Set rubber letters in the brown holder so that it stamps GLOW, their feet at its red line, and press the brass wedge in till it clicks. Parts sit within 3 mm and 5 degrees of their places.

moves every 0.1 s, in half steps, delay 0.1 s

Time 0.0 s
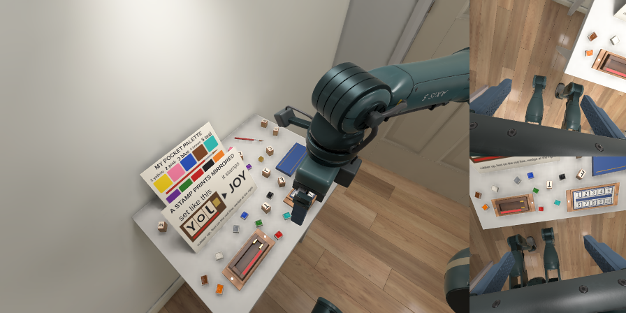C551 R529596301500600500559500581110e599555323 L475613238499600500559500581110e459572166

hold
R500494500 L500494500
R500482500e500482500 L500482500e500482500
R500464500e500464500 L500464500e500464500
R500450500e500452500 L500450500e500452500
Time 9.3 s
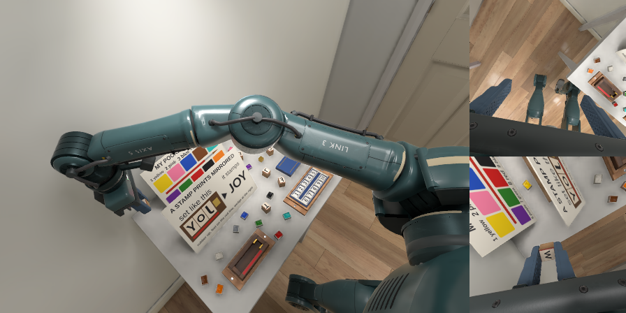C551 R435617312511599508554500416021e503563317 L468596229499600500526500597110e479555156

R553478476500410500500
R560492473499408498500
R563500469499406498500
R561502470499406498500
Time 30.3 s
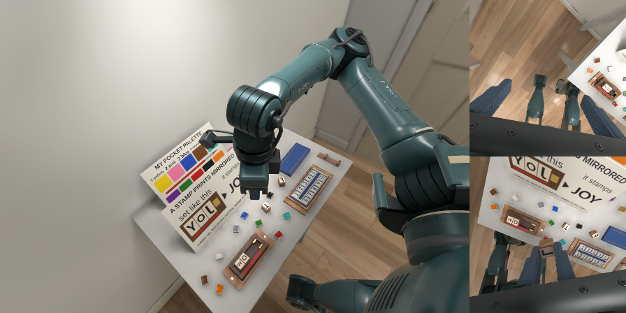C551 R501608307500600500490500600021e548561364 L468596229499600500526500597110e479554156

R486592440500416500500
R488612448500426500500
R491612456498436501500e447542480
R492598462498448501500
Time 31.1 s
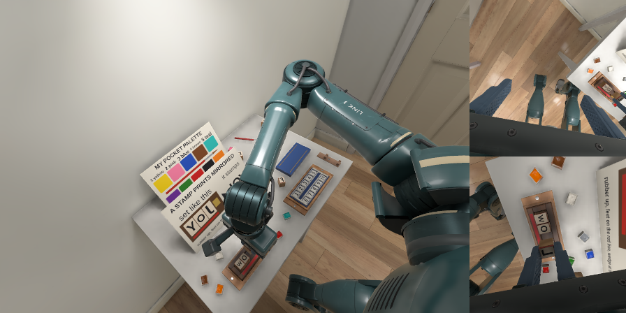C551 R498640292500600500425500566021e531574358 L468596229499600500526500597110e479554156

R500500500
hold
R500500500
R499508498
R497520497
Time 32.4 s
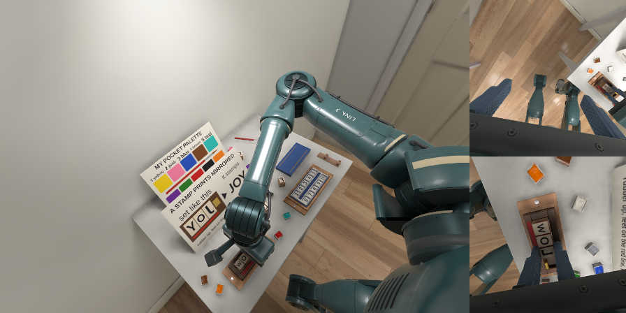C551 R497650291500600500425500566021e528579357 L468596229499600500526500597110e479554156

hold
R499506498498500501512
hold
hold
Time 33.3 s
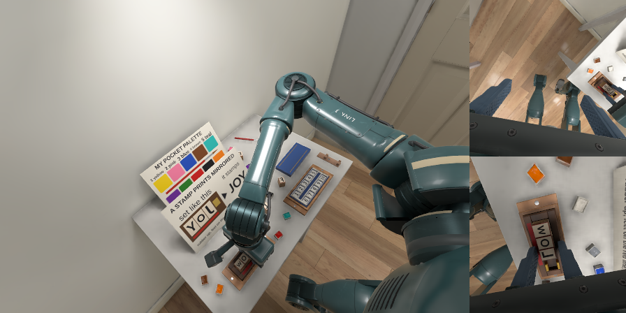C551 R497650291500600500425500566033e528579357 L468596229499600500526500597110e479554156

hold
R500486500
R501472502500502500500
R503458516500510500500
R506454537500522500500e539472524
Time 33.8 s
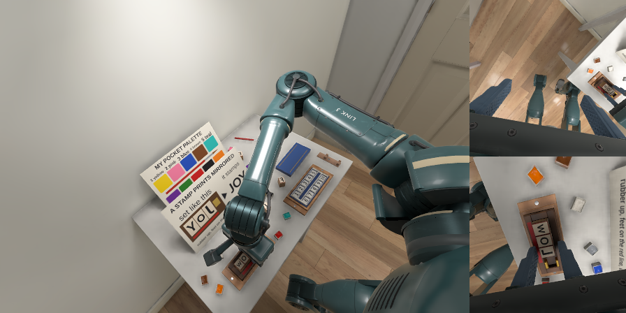C551 R496648291500600500426500567033e528578357 L468596229499600500526500597110e479554156

R510460570500544500500
R516470598500566500503
R519478621499580498500
R520482632501584497500
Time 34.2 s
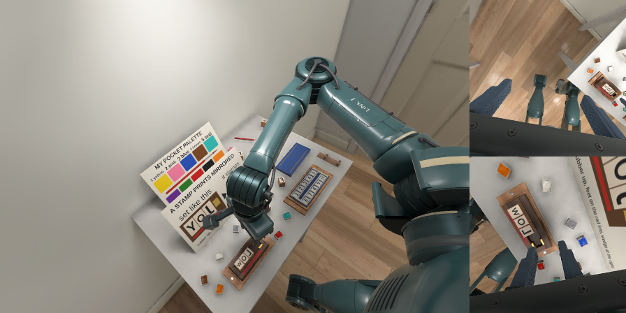C551 R499640304499600500448500586036e542575365 L468596229499600500526500597110e479555156

R520490633502586499500
R520494633502588499500
R521498635502588499500
R519500636502588499503
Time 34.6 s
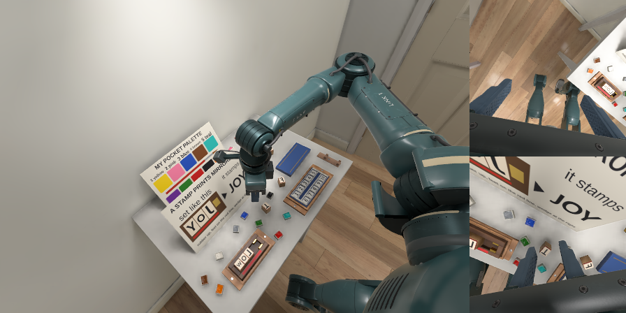C551 R504637334500600500515500599036e571579372 L468596229499600500526500597110e479555156

R519502636500588500500
R521504635500588500500
R521508635500586500500
R520512633502586499500
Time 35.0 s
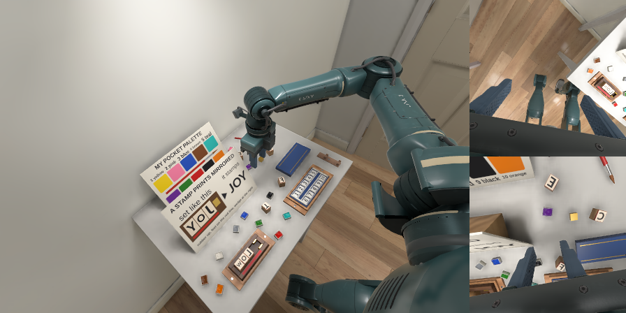C551 R508637359500600499566501576039e582582372 L468596229499600500526500597110e479555156

R520518633502586499500
R519522634502586499500
R519524634500586500500
R519524630500586500500e479494503
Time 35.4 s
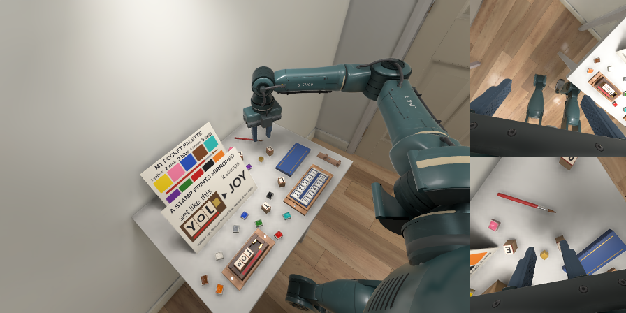C551 R513641390500600499599500515039e585583372 L468596229499600500526500597110e479555156

R517522620502578499500e469490503 Le501496502
R514518604503566501500
R508512576503548501500
R504508544502530499500
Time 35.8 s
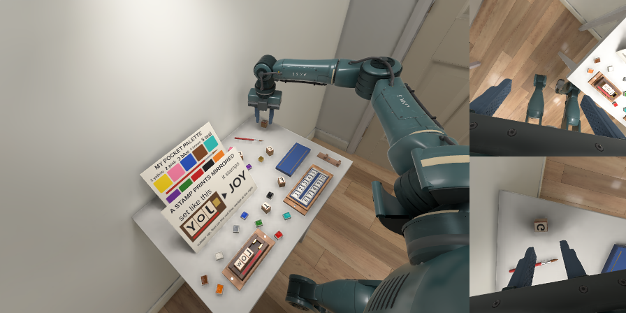C551 R517645413500600499593500463039e579582372 L468597229499600500526500597110e479554156

R500504520
hold
R498500501501500502500
hold
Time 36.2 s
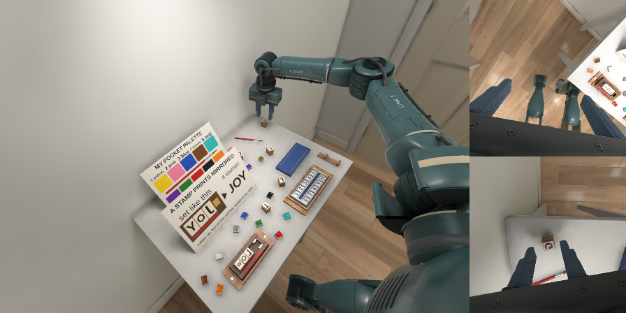C551 R518646417500600500589500455039e577582372 L468596229499600500526500597110e479554156

R498500501500500500500
hold
R499500498
hold
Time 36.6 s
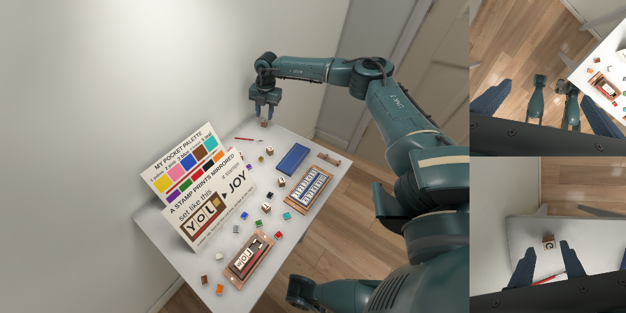C551 R517646417500600500589500455039e577582372 L468596229499600500526500597110e479554156

hold
R503508501
R503518503
R505528502
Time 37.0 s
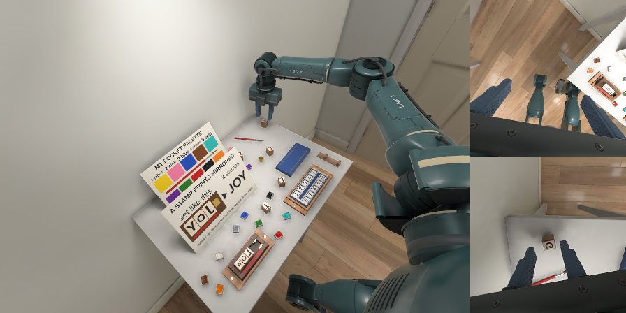C551 R518647417500600500589500455039e577582372 L468596229499600500526500597110e479554156

R503530501
R500528500
R500522500
R500512500
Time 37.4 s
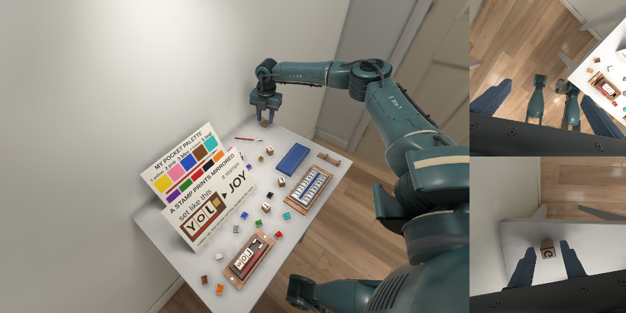C551 R518652417500600500589500455039e576583372 L468596229499600500526500597110e479554156

hold
hold
R500500500500500500461
hold
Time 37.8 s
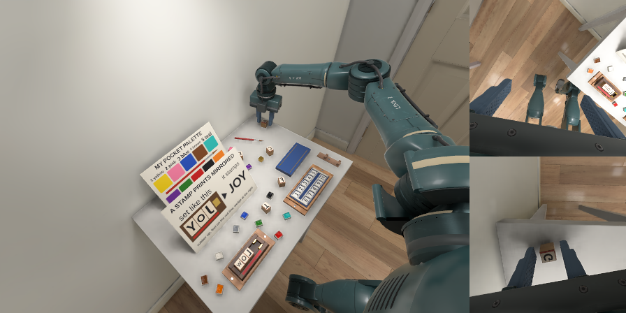C551 R518654417500600500589500455039e576583372 L468596229499600500526500597110e479554156

hold
hold
hold
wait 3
R499488498
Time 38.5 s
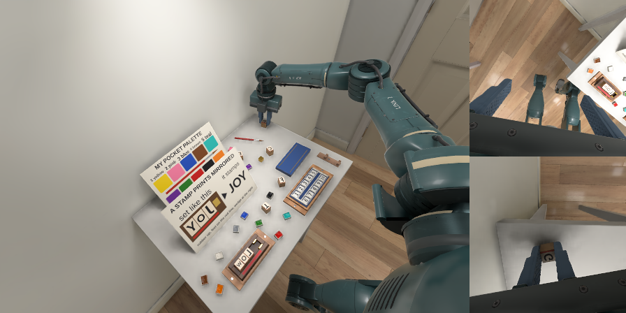C551 R518654417500600500589500455021e576583372 L468596229499600500526500597110e479554156

R500474496
R496464477500502500500
R492462453
R488464420500504500500
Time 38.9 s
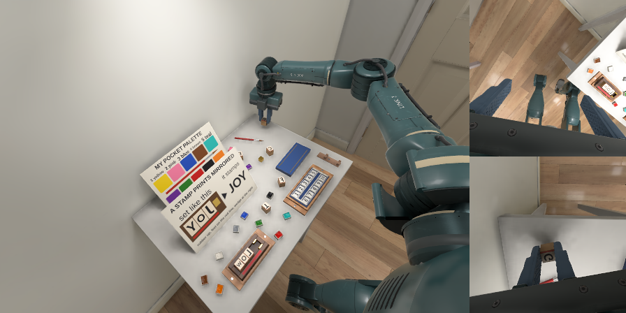C551 R517648413500600500589500454021e580583372 L468596229499600500526500597110e479554156

R486466396500506500500
R484466382500508500500
R482464377497508499500
R482466372497508499500
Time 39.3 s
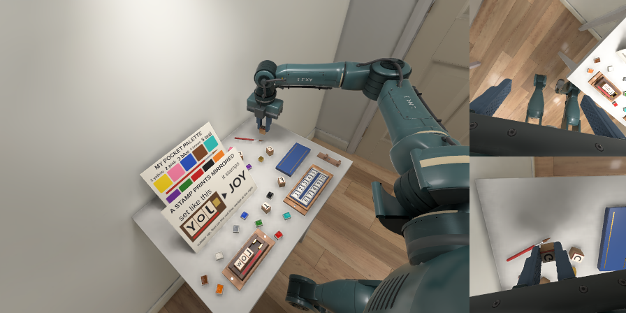C551 R514640390500600501586500450021e587583372 L468596229499600500526500597110e479554156

R482468372497508499500
R482474372498508501500
R481482370497508499500
R480490368497508499500e462484504 Le500500500
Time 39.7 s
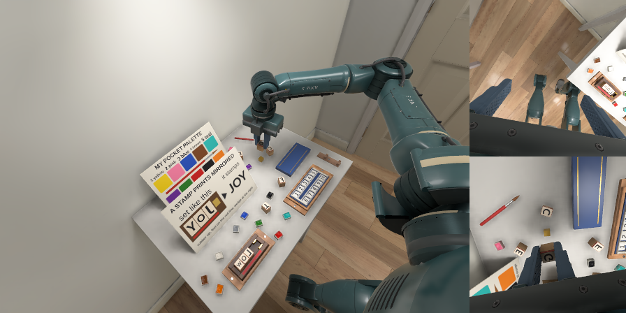C551 R511635367500600501584501445021e586583372 L468596229499600500526500597110e479554156

R480496368497506499500
R480498368498506501500
R482502368497508499500
R483504369497508499500
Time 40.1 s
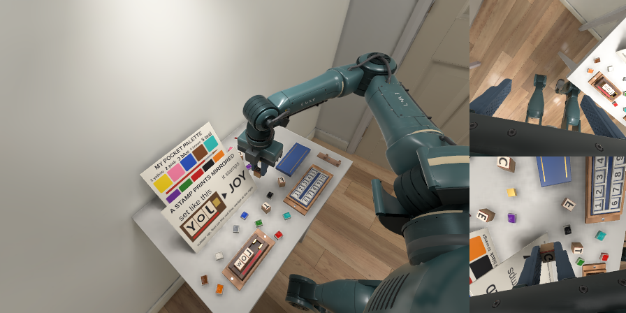C551 R507634340500600501581501441021e576579372 L468596229499600500526500597110e479554156

R481506370497508499500e402472487
R481512370498508501500
R483516374498508501500
R485520384497508499500
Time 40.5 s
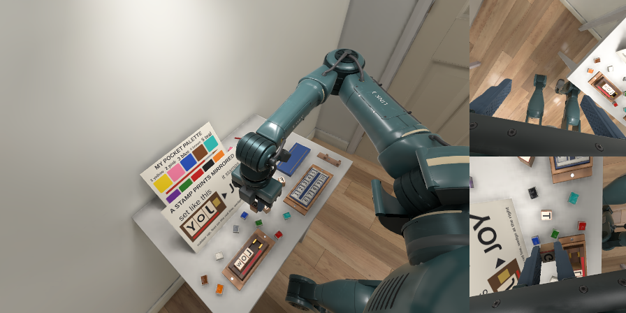C551 R503636314500600501577500437021e556574370 L468596229499600500526500597110e479554156

R487520403
R489514432498504501500
R492510458
R495504480
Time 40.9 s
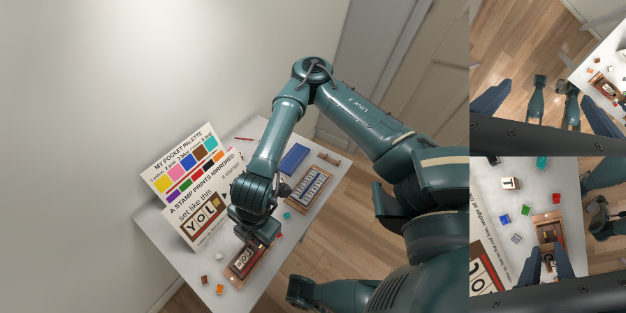C551 R500639296500600500575500434021e536573362 L468596229499600500526500597110e479554156

hold
hold
hold
R503510503
R507522506
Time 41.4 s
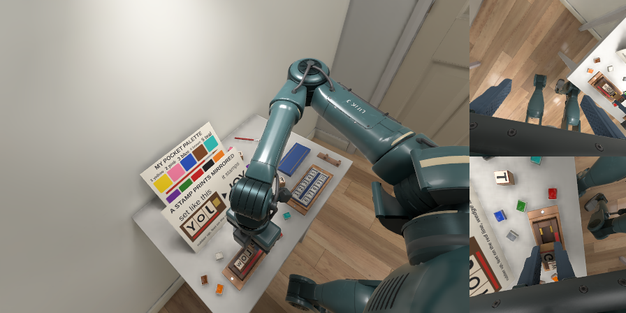C551 R500640294500600500575500434021e534574360 L468596229499600500526500597110e479554156

R506532504e501508502
R503534501
R500532500
R499528498
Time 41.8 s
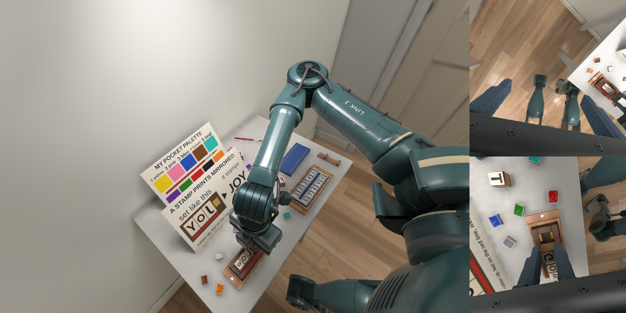C551 R501646295500600500575500434021e534576360 L468596229499600500526500597110e479554156

R497522499
R497518499
R499510498
hold
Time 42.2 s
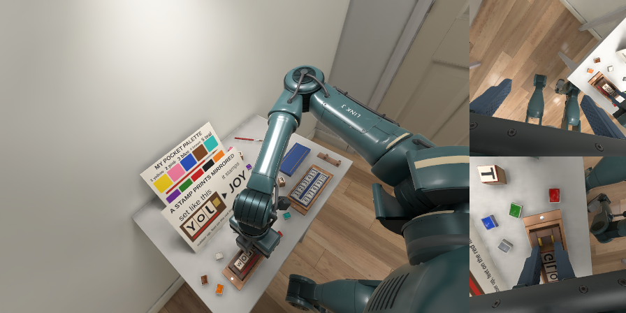C551 R500650295500600500575500434021e533578360 L468596229499600500526500597110e479554156

hold
R499506498499502498512
hold
hold
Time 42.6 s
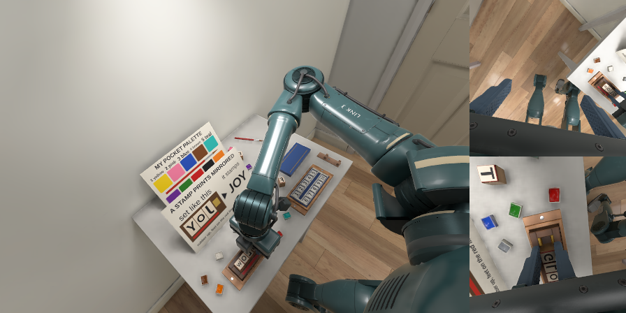C551 R500650295500600500575500434026e532578360 L468596229499600500526500597110e479554156

hold
hold
hold
R500486500
R502470504
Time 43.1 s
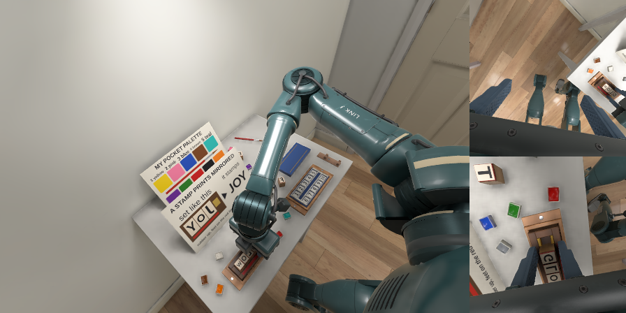C551 R500651295500600500574500433033e532578360 L468596229499600500526500597110e479554156

R502450514
R504438533
R508430562499500503500
R512434591
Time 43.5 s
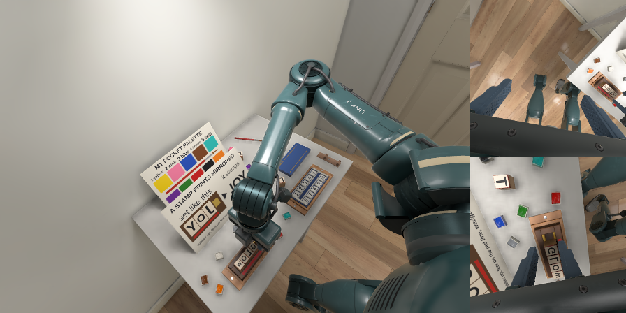C551 R501642298500600500574500433033e537575362 L468596229499600500526500597110e479554156

R518450613499500503500
R518470623498500501500e623512535
R518488628498500501500e615520523
R518502628499500503500e607526513
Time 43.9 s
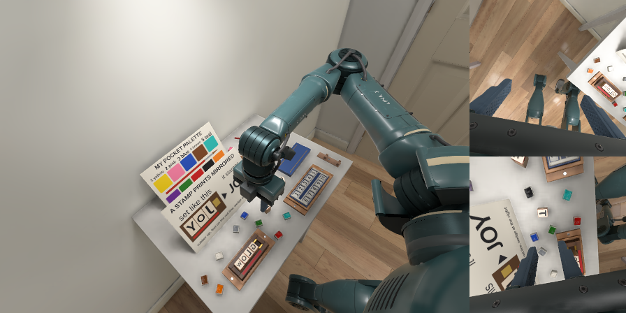C551 R504631319498600498574500433033e560575371 L468596229499600500526500597110e479554156

R518518628499500503500
R518532628499500503500
R517548622
R517556615501502502500
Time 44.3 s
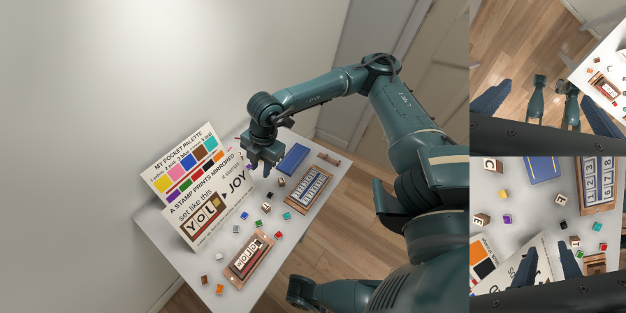C551 R509635349496600496574500433033e584582372 L468596229499600500526500597110e479554156

R515554603
R512548589499500503500
R508534562
R506522539
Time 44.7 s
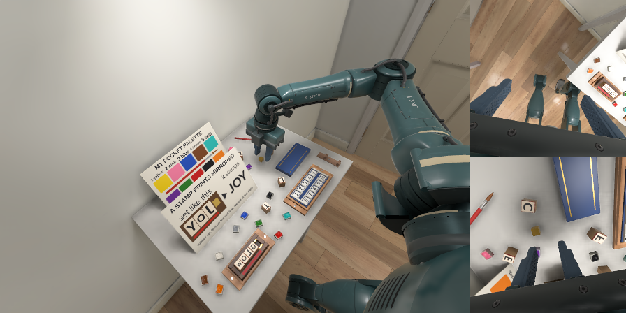C551 R512645367496600495574500433033e589583371 L468596229499600500526500597110e479554156

R503510516
R500502504
hold
hold
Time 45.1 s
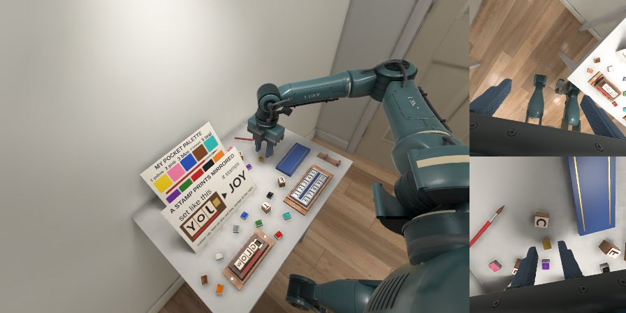C551 R513647372495600495574500433033e589584371 L468596229499600500526500597110e479554156

hold
hold
R498508501
R498516501500498500500
R498526501
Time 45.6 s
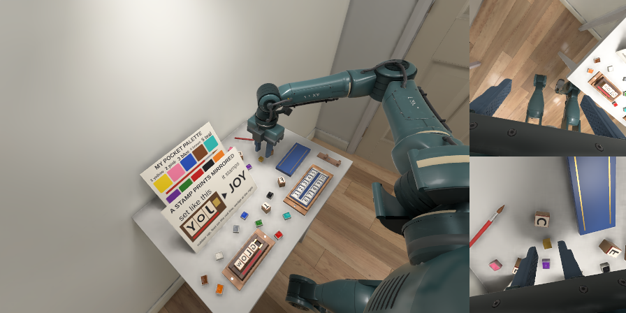C551 R512648372495600495574500433033e589584371 L468596229499600500526500597110e479554156

R498530501500498500500
R498528501
R500520500
R500510500
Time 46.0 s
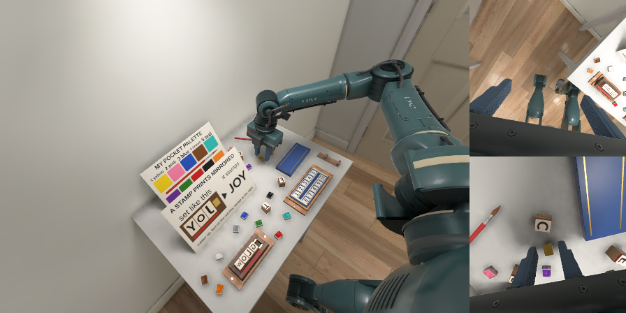C551 R512654372495600495575500434033e588584371 L468596229499600500526500597110e479554156

hold
R500500500
R500500500500500500467
hold
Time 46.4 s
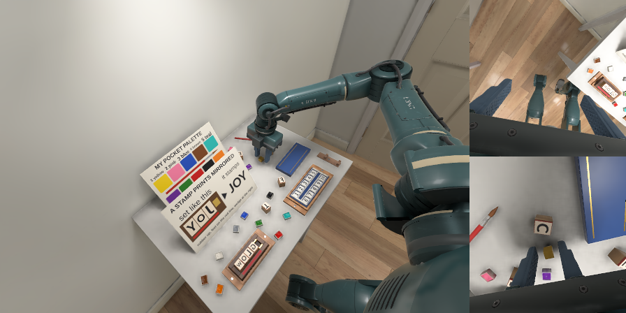C551 R512655372495600495575500434029e588584371 L468596229499600500526500597110e479554156

hold
hold
hold
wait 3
R499486498
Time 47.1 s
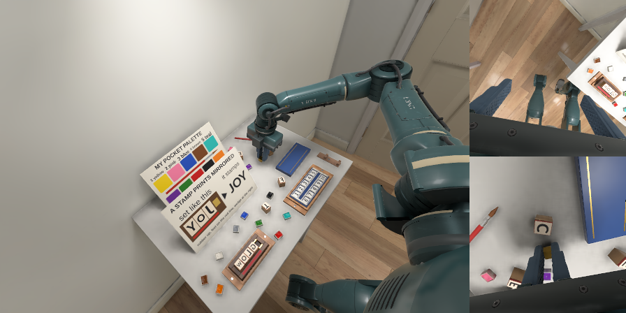C551 R512655372495600495575500434013e588584371 L468596229499600500526500597110e479554156

R499472494
R497458475
R495452450
R492452418
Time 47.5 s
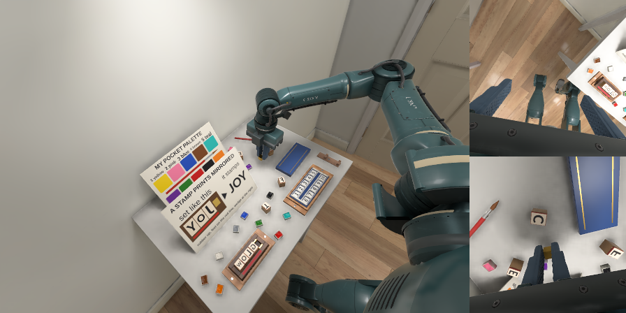C551 R511648369495600495575500434013e588584371 L468596229499600500526500597110e479554156

R488460391
R487474374
R487488370e445484505 Le500502500
R488498367497500499500
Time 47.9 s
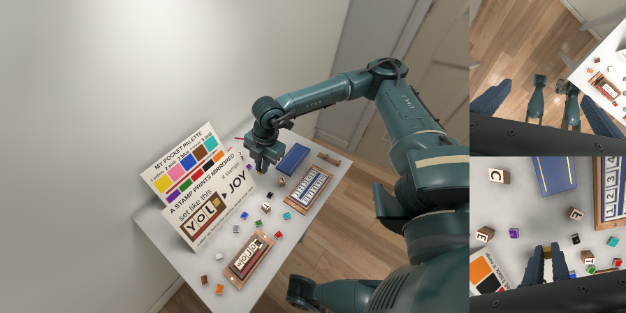C551 R509641346495600496575501434013e584583372 L468596229499600500526500597110e479554156

R487498368
R488500365
R487500368
R488502380e388476476
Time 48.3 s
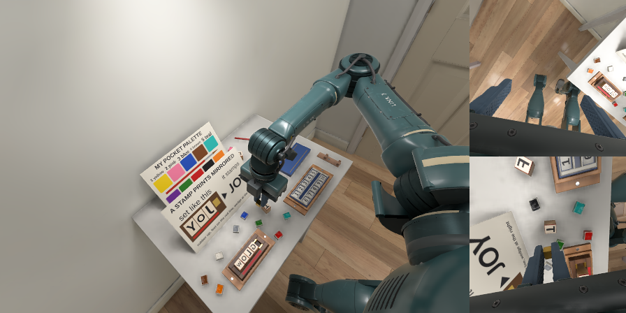C551 R506641316495600496575501434013e561578371 L468596229499600500526500597110e479554156

R489500397
R494500428497500499500
R496500456
R498500481
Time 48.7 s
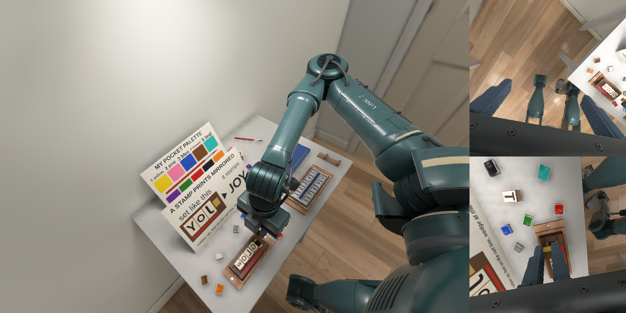C551 R504641300496600495575500434013e546575367 L468596229499600500526500597110e479554156

hold
hold
R498500501
hold
R497510499
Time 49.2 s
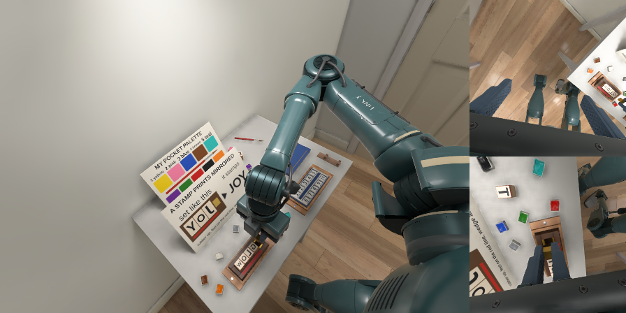C551 R504641299496600495575500434013e544575366 L468596229499600500526500597110e479554156

R498520496
R498530496
R499532498
R500528500
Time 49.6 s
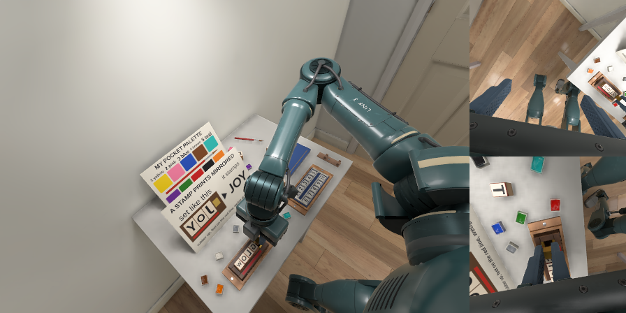C551 R503646298496600495575500434013e542576365 L468596229499600500526500597110e479554156

R500522500
R500518500
R500516500
R500510500
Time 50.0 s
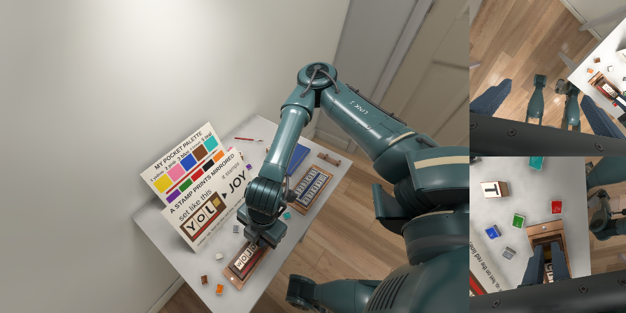C551 R504650298496600495575500434013e542579365 L468596229499600500526500597110e479554156

hold
hold
R500506500500502500510
R500506500500502500509
hold
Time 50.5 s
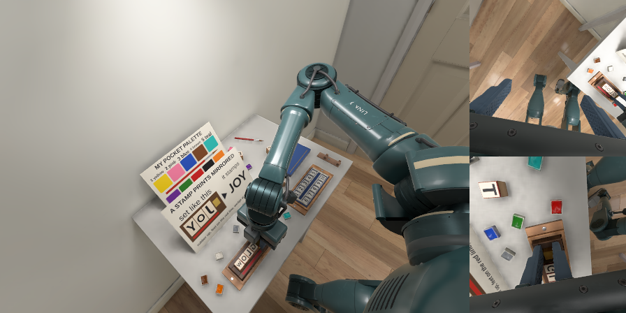C551 R503651298495600495574500433023e541580365 L468596229499600500526500597110e479554156

R501502502
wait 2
R501496502
R501488502
R500482500503500497500
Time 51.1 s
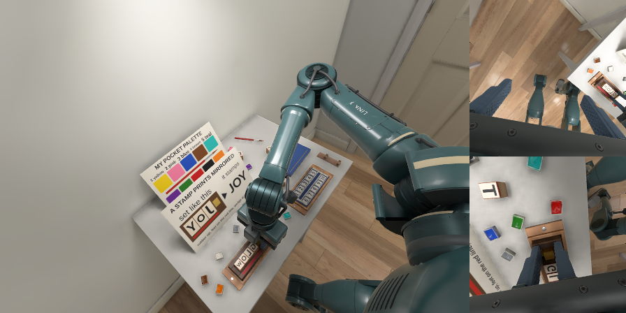C551 R504650298495600495574500433022e542579365 L468596229499600500526500597110e479554156

R500482500505498496500
R499488498506498495500
R500494500508500494500
hold
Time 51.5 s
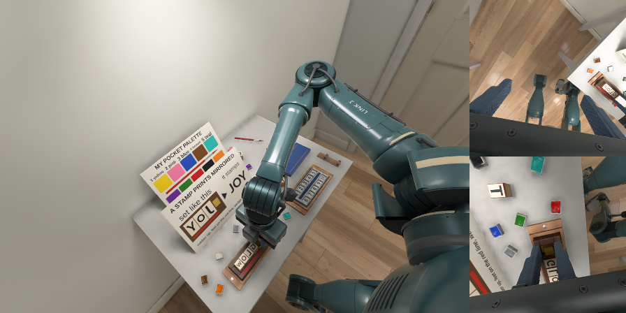C551 R504647298498600498575500434022e540578364 L468596229499600500526500597110e479554156

hold
hold
R500500500500500500478
hold
hold
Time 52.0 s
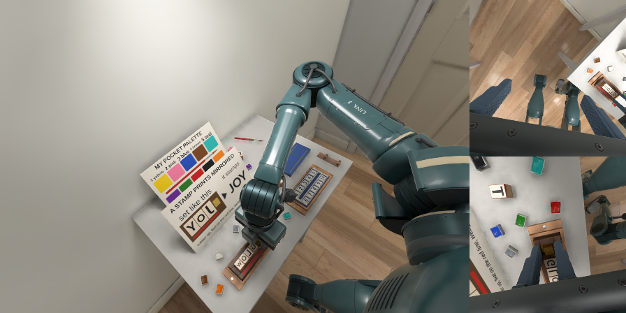C551 R504647298500600500575500434019e538577363 L468596229499600500526500597110e479554156

hold
hold
hold
R500504500
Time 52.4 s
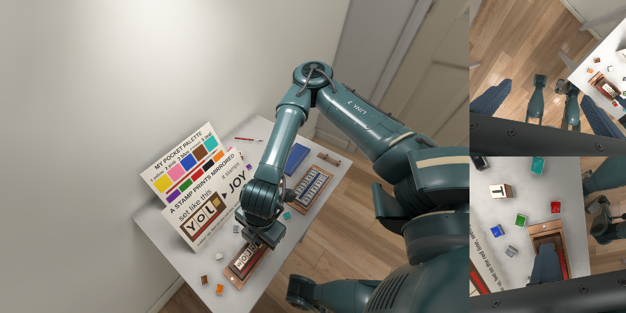C551 R504647298500600500575500434000e538577363 L468596229499600500526500597110e479554156

R500510500
R500516500
R500516500
R500516500
